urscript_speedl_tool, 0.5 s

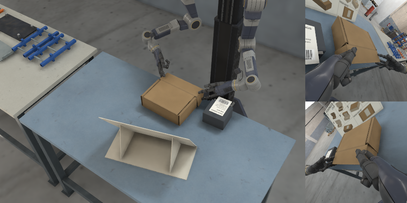R 27 1342 1514, 91 26 -31, -39 32 -87, 0, tips 56 103 74, 32 143 97, 6 36 72, -17 146 96, -39 121 88. L 224 1342 1358, -51 26 82, 76 -32 57, 0, tips 57 -103 74, 31 -141 100, 6 -36 73, -18 -145 98, -40 -123 86. Base. Camera 2284, -5 74 67, 100 7 0

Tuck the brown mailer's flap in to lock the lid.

speedl(in_tool([0.006, 0.006, 0.022, 0.00, 0.00, 0.00]), a=5) # right
rq_move(255) # right
set_thumb([0.000, 0.000, 0.000]) # right
set_index([-0.003, -0.002, 0.001]) # right
set_middle([0.000, 0.000, 0.000]) # right
set_ring([0.003, 0.000, 0.001]) # right
set_little([0.000, 0.000, 0.000]) # right
speedl(in_tool([0.007, -0.005, 0.019, 0.00, 0.00, 0.00]), a=5) # left
rq_move(255) # left
set_thumb([0.000, 0.000, 0.000]) # left
set_index([0.000, 0.001, 0.002]) # left
set_middle([0.000, 0.000, 0.000]) # left
set_ring([0.001, -0.001, 0.000]) # left
set_little([0.000, 0.000, 0.000]) # left
set_base([0.000, 0.000, 0.000])
